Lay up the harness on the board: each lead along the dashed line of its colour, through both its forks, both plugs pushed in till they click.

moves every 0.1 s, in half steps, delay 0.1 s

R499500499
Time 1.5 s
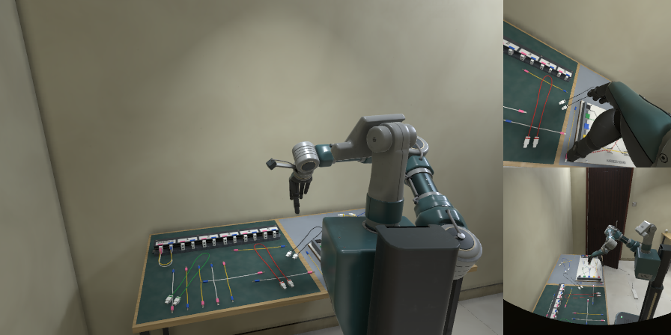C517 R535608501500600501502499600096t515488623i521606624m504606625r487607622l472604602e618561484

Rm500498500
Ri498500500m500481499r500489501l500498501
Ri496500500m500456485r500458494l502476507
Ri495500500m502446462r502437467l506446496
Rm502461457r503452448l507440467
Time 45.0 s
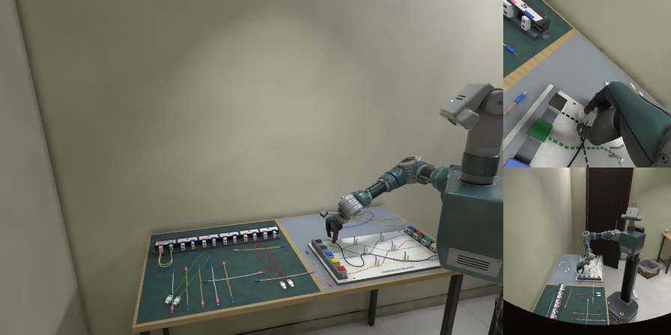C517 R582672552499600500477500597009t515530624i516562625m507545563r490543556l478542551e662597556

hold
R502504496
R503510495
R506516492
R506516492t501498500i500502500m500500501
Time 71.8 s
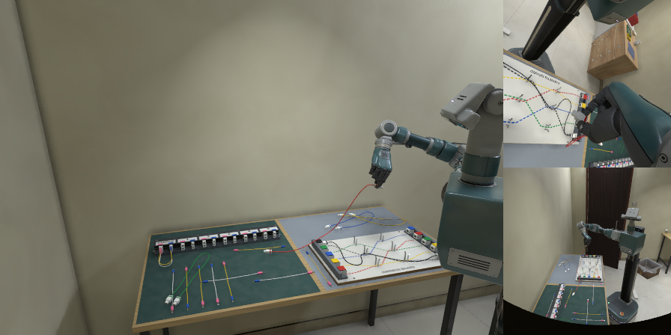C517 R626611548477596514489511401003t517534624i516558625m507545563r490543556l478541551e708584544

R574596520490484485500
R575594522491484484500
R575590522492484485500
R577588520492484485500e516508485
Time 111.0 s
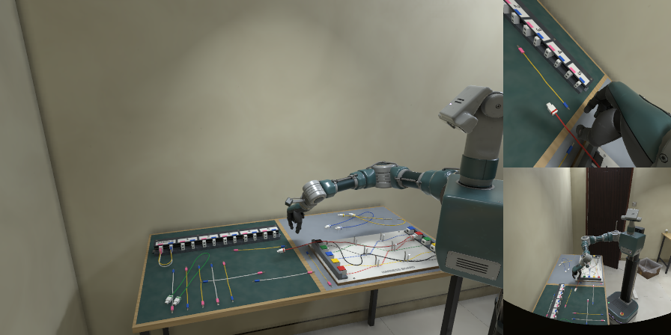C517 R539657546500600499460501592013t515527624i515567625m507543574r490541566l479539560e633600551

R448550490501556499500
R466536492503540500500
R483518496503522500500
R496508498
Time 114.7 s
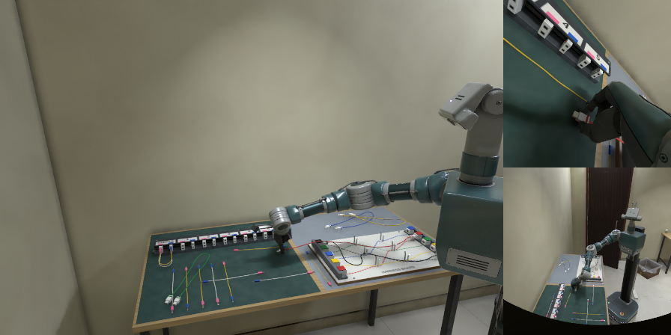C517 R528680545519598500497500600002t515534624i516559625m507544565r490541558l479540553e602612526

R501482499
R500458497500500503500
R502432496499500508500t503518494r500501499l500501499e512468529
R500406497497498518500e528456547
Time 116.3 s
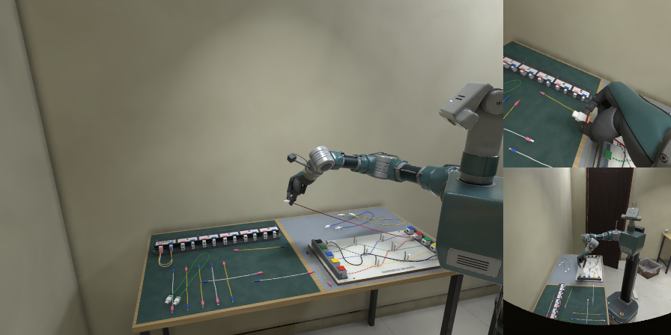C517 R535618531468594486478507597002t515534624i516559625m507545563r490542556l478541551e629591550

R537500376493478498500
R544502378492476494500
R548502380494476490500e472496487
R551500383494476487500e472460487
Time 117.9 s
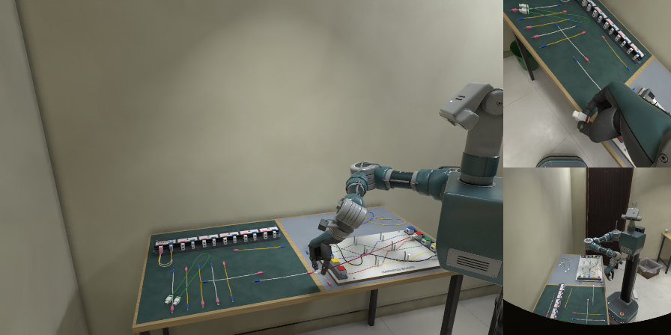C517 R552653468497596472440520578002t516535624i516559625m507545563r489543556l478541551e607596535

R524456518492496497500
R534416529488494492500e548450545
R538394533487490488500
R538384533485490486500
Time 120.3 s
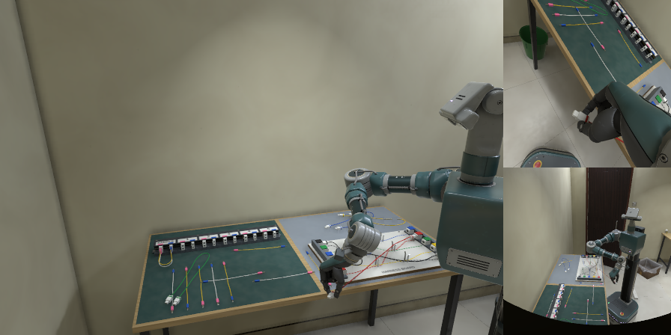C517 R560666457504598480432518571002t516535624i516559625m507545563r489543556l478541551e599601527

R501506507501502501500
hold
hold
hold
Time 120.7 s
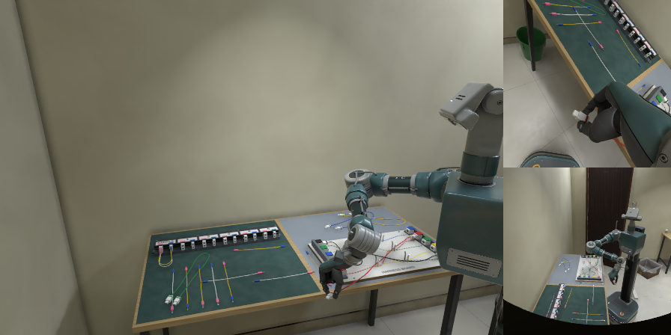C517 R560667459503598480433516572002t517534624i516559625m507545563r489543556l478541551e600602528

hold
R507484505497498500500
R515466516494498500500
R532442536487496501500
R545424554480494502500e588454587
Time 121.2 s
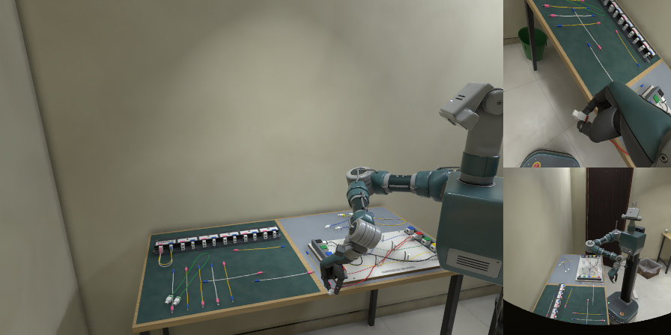C517 R562663461503597478432518571002t517534624i516559625m507545563r489543556l478541551e602600530

R554416567471496504500t501518493e626456600
R557418573466498506500e660462599
R555422580461504508500e690474588
R552426585461510508500e702474565
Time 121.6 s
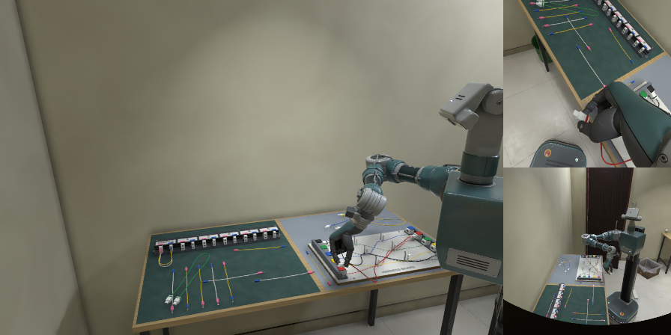C517 R571648472501592462429528565002t516535624i516559625m507545563r489543556l478541551e626592548

R546434591467518505500
R544440592476526503500
R540452593486534499500
R535466594498538494500
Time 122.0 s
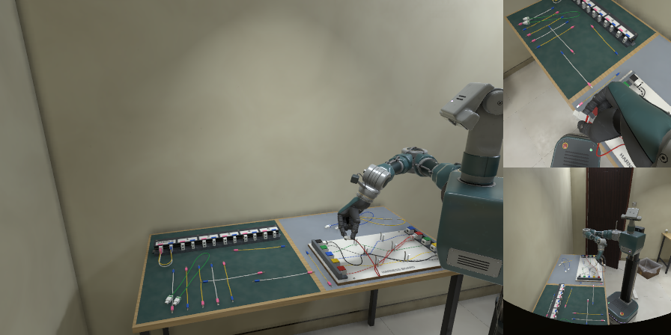C517 R582633492490580441437541566002t516535624i516559625m507545563r489543556l478541551e663587557

R520492592506538486500
R505520587511534479500
R489554572514528471500e470502505
R481578554518522466500e433510506
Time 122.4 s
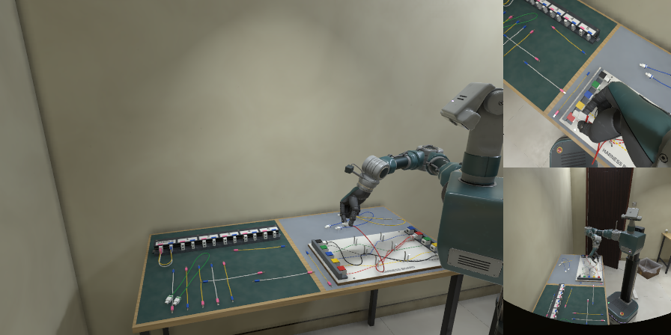C517 R585632509483583447457543580002t516535624i516559625m507545563r489543556l478541551e677586556

R484592525523516466500e415516506
R499598496530514468500e401524500
R519590464538510474500
R536580444544506480500
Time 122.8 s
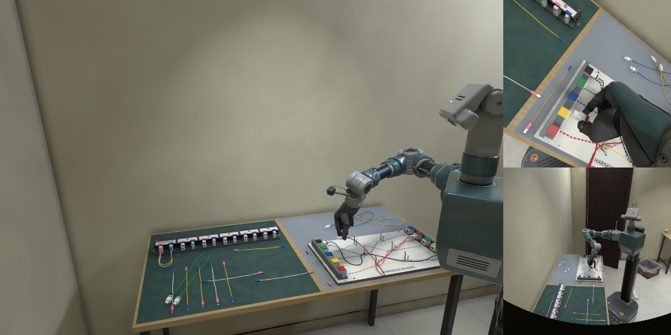C517 R584652516499593463480536591002t516535624i516559625m507545563r489543556l478541551e661588557

R542574433550502493500
R538568434551498503500
R524560446541496510500
R513552464528496510500e437550465
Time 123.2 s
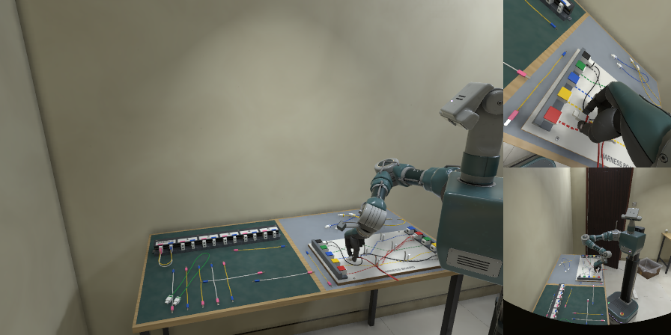C517 R591667505502600495481505598002t516535624i516559625m507545563r489543556l478541551e638599552

R505538482515498505500
R501524492
hold
R500504500500500500500
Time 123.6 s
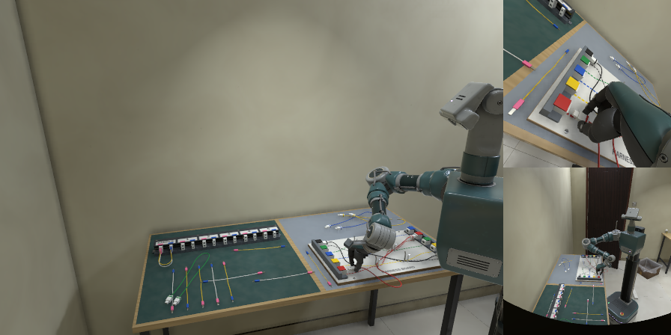C517 R592674502499600505480495598002t516535624i516559625m507545563r489543556l478541551e629606547

R501500499
hold
hold
R496502498496496504500
R492502499493494507500
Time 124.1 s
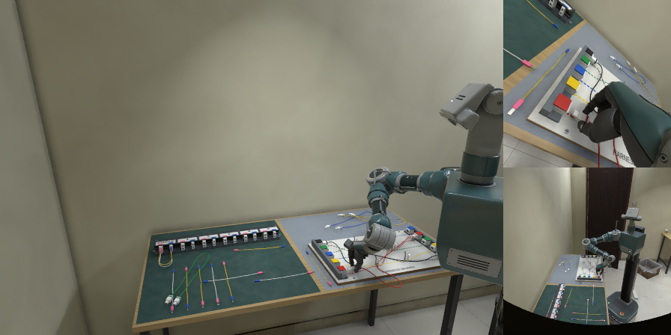C517 R592674502499600505480495598002t516535624i516559625m507545563r489543556l478541551e629607547

R492502499494494505500
R492500497
R492500494
R489498494
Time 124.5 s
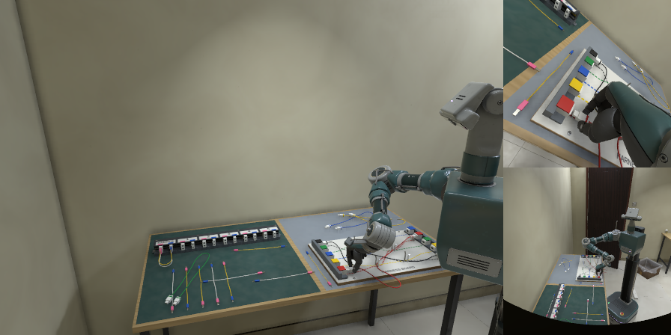C517 R590675502496600501477498597002t516535624i516559625m507545563r489543556l478541551e631606548

R490498495500504500500
R490498495500506503500
R492500494500508503500
Rt504517494
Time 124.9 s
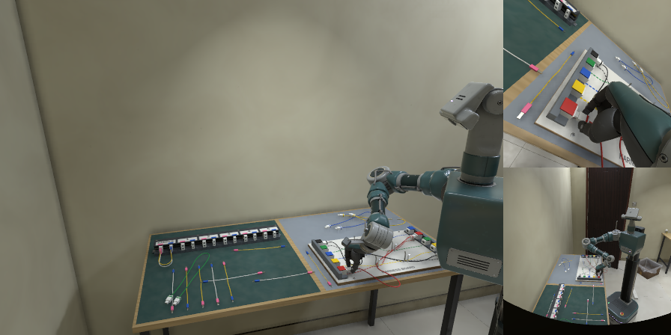C517 R588675502495600501479498598002t515535624i516559625m507545563r489543556l478541551e630606548

R495498494500504500500
hold
hold
R497500497
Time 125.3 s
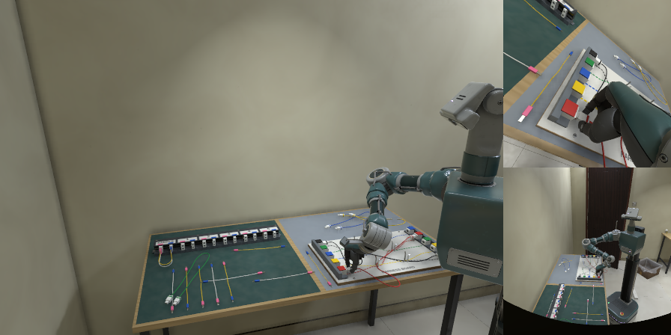C517 R588674501495600501482498598002t515535624i516559625m507545563r489543556l478541551e629607547

hold
R496500496500498503500t505523490i504475489
R496498496498498507500t506525489i505474488
R495498494497498508500t506526489i505473488
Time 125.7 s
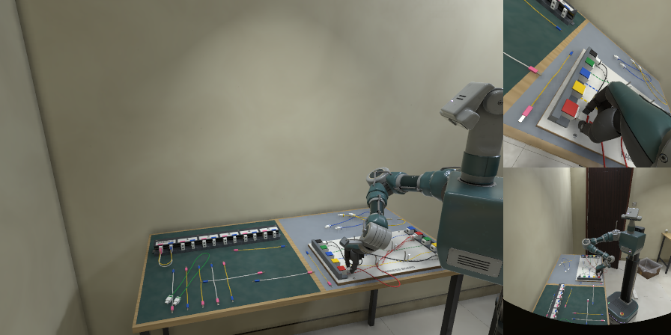C517 R588675501495600501482498598002t515535624i516559625m507545563r489543556l478541551e629607547

hold
R493498495
R492498494
R495498494500498500500t503513496i502486495
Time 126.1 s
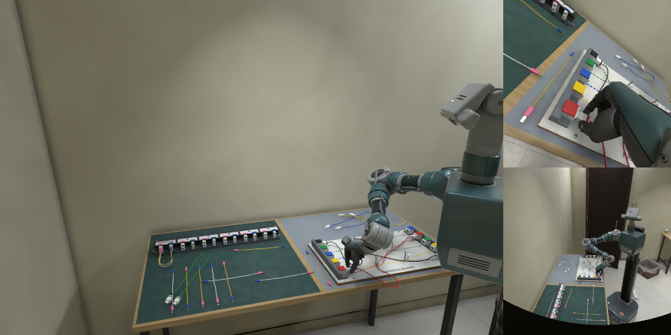C517 R588674501492600500481499598001t515536624i516559625m507545563r489543556l478541551e630607547

R502500496t501500500i500499500
R506500498501498499500t500499500i500501500
R510500499500498497500t501499500i500501500
R517500501499496493500t500499500i500501500e508488506
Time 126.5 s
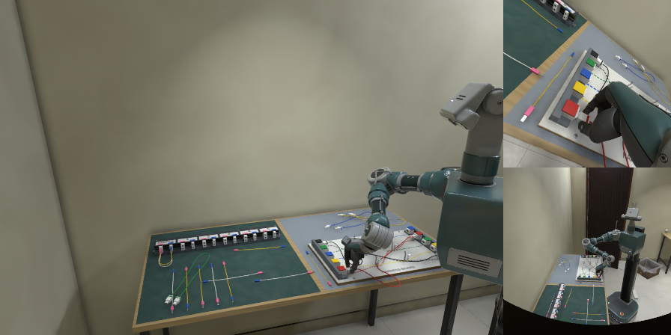C517 R588675501492600500481498598004t514534624i515561626m507545563r489543556l478541551e630607548

R528500505501494489500t500499500
R527500503501494489500i500500499
hold
Rt500499500m500500502r500500503l500499501
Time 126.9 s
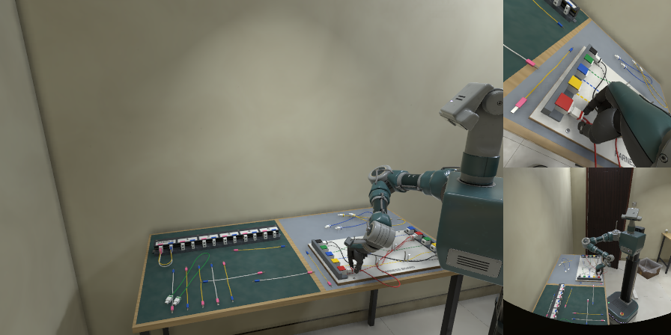C517 R592675502498600500477500597005t515533624i515562626m507545563r489543556l478541551e632605549

R500500497m500499507r500498506l501498505
Rt500504500i500497500m499499511r501497509l501498509
Rt500504500
Ri500496500
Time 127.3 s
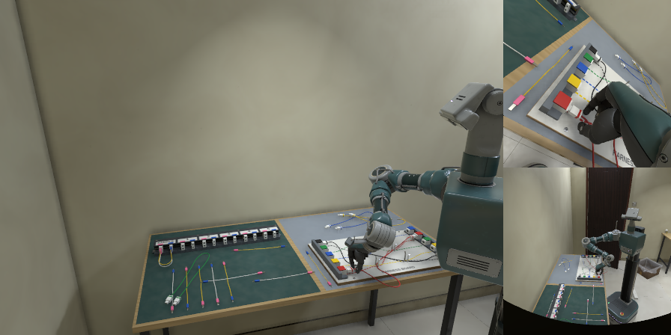C517 R593675502499600500477500597004t515533624i515562625m507543570r490541562l479539556e632605549

Rt500503500i500496500
Rt500503500i500496500
Rt500503500i500496500
Rt500503500i500496500
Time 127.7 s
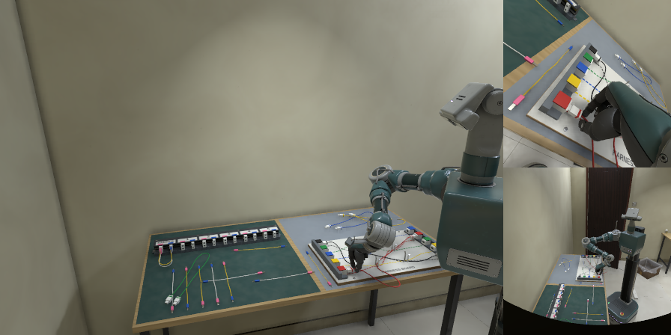C517 R593675502499600500477500597000t515538624i516557625m506544574r490540566l479539560e632605549

Rt500503500i500495500
Rt500504500i501495499
Rt500505500i501493498
Rt500507499i501493498
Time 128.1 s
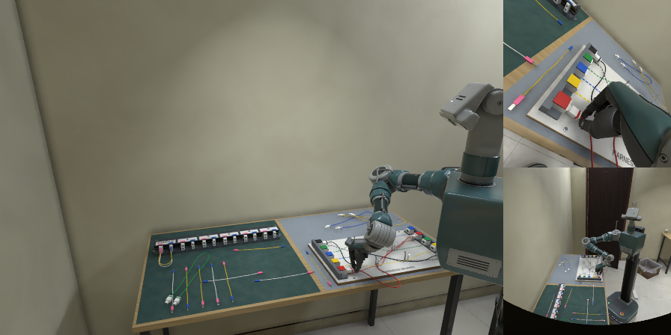C517 R593675502499600500477500597000t515539625i516554626m506544574r490540566l479539560e632605549

Rt500504499i500497499
Rt501513495i502486495m500500499r500500499l500500499
Rt503523490i505475489m500500497r500500497l500500497
Rt504530485i507468484l501500497
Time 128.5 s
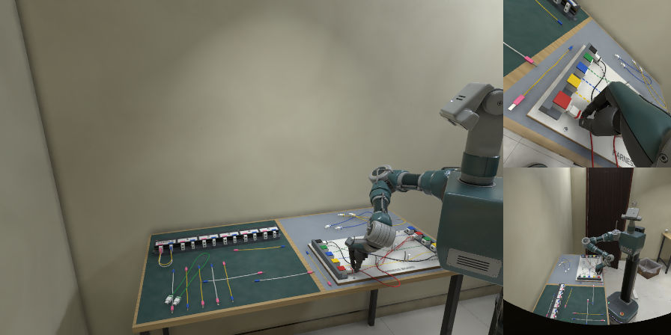C517 R593675502499600500477500597000t515540625i516555626m506544574r490540566l479539560e632605549

Rm500500497r500500497
Rt503529486m500500497r500500497l501501497
Rm500500497
R497498497m500500497r499500497l500500498
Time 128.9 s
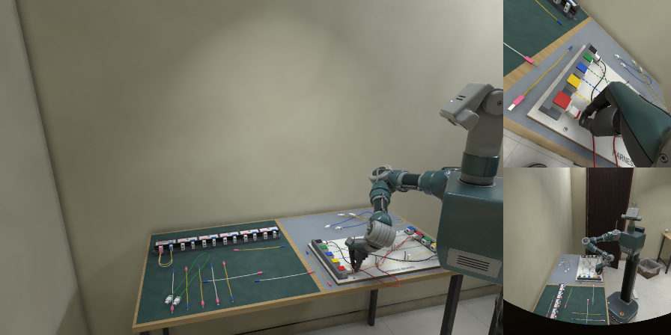C517 R593675502499600500477500597000t515541625i516553626m506544570r491540562l479539556e632605549

Rm500500497r499500497l500500498
R493498495m501500497l500500498
R489498494m501500497r500501498l500501498
R486496494m500500497
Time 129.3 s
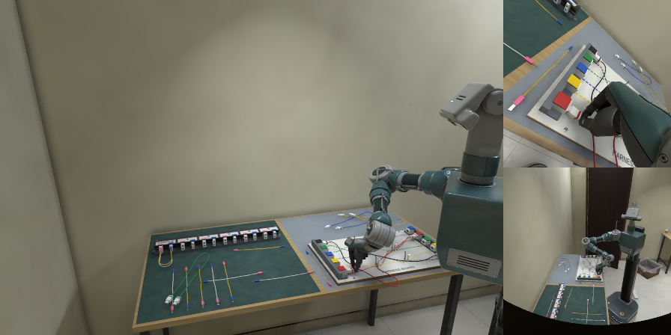C517 R592675502499600500477500597000t515541625i516553626m506544566r490540558l479540553e632605549

R483496493m500501498l500501499
R481494493r500501499l500501499
R478496493i506470484
Rr500501499
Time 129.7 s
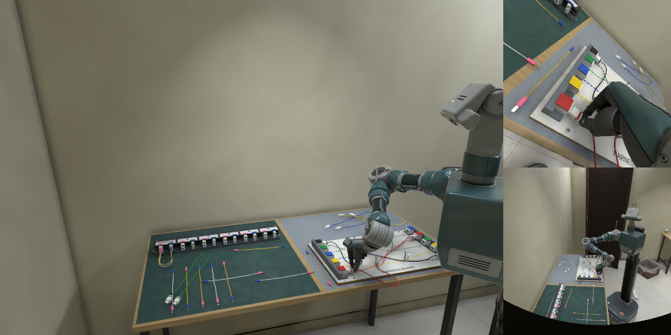C517 R591674502500600500477500597000t514543624i516553626m507545563r490541557l478541552e631605548

Ri506472485r500502499
R486496494
hold
hold
R483496493
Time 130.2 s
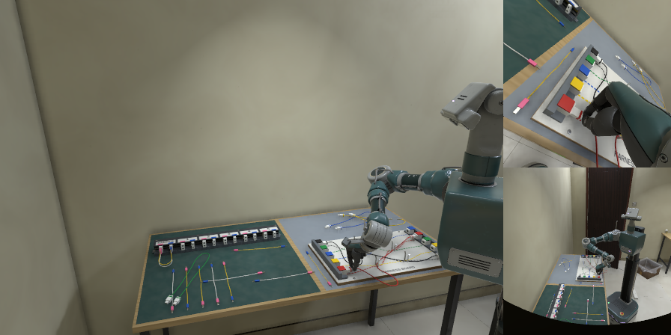C517 R590674502501600500477500597000t511545623i516552626m507545563r490543556l478542551e630605548

hold
R481496493
Ri506472485
R488498495t506515493i503481491m500500502r500499502l500499501
R495500497t505496499i501500498m500499507r500499504l500499503
R500500497t504483501i498512499m499500508r500498508l501497506
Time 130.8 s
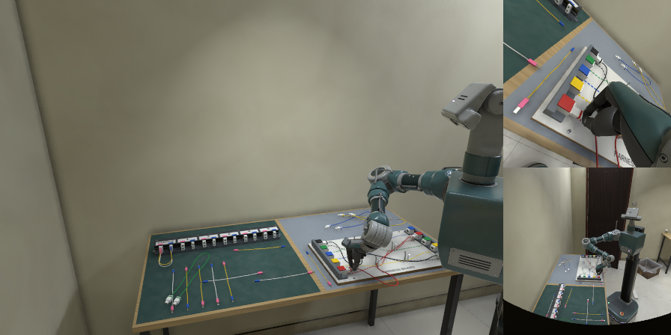C517 R591674502501600500478500597000t511545623i518552626m507545564r490542557l478541552e630606548

R501500499t503483502i497515500r500499505l501498507
Ri498514500m500500502
R503498500i498510500m500500502r500500502
R504488499i500502500
